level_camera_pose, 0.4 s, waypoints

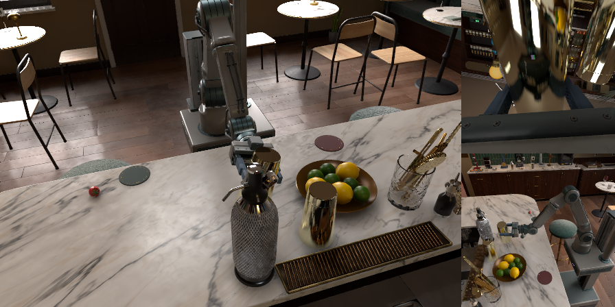R 55 556 648, 19 -2 -98, 95 23 19, 72. Camera 706, -2 60 80, 100 4 0
R514639412519498402595523519072

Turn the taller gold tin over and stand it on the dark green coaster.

R494639421523498403560579513062
